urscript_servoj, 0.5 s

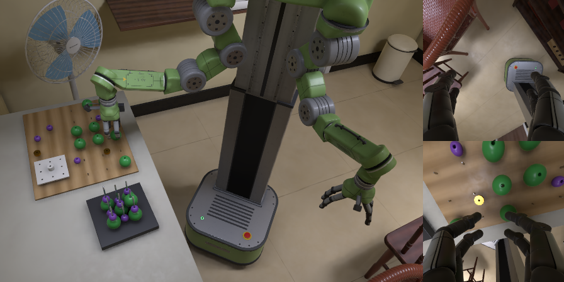R joints 52 -29 72 58 136 127 -128, 306 -485 919, 1 1 -100, -86 -51 -1, 40, tips 18 -28 146, 18 28 146, -18 28 146, -18 -28 146. L joints 40 -38 80 71 59 -147 109, 333 411 987, 0 0 -100, 0 -100 0, 126, tips 18 74 147, 18 -74 147, -18 -74 147, -18 74 147. Torso joints 806. Base. Camera 1127 162 1993, -65 -19 -74, -37 93 8
servoj([0.9150, -0.5033, 1.2517, 1.0203, 2.3704, 2.2135, -2.2368]) # right
rq_move(174) # right
set_thumb([0.018, -0.028, 0.146]) # right
set_index([0.018, 0.028, 0.146]) # right
set_middle([-0.018, 0.028, 0.146]) # right
set_ring([-0.018, -0.028, 0.146]) # right
servoj([0.7009, -0.6682, 1.3933, 1.2305, 1.0292, -2.5578, 1.8986]) # left
rq_move(0) # left
set_thumb([0.018, 0.074, 0.147]) # left
set_index([0.018, -0.074, 0.147]) # left
set_middle([-0.018, -0.074, 0.147]) # left
set_ring([-0.018, 0.074, 0.147]) # left
set_torso([0.806])
set_base([0.000, 0.000, 0.0000])

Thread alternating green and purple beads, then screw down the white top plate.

servoj([1.0244, -0.4943, 1.2059, 1.0130, 2.4034, 2.1419, -2.2826]) # right
rq_move(173) # right
set_thumb([0.018, -0.029, 0.146]) # right
set_index([0.018, 0.029, 0.146]) # right
set_ring([-0.018, -0.029, 0.146]) # right
servoj([0.7007, -0.6676, 1.3925, 1.2306, 1.0282, -2.5575, 1.8982]) # left
set_base([0.000, 0.000, -0.0002])
